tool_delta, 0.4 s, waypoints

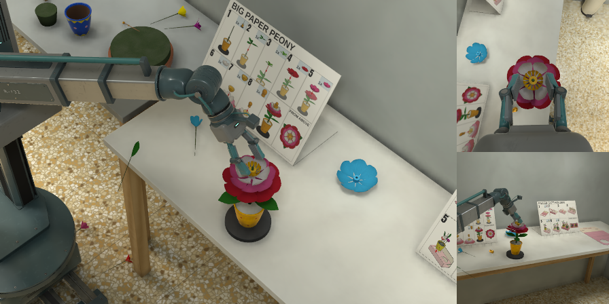R 95 1447 1112, 50 79 -36, -58 0 -82, 48. Base. Camera 1710, 2 79 62, 100 -3 0

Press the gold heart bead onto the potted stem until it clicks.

R456473440510497522500 B500500500
